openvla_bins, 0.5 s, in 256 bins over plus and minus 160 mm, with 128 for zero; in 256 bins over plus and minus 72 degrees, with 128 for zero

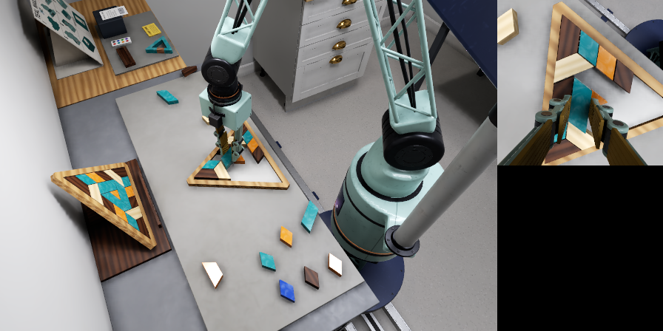R -59 -47 1089, 1 58 81, 84 44 -33, 32. Base. Camera 926, -1 -58 -81

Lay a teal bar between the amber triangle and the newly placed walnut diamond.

128 131 132 128 128 128 33 128 128 128
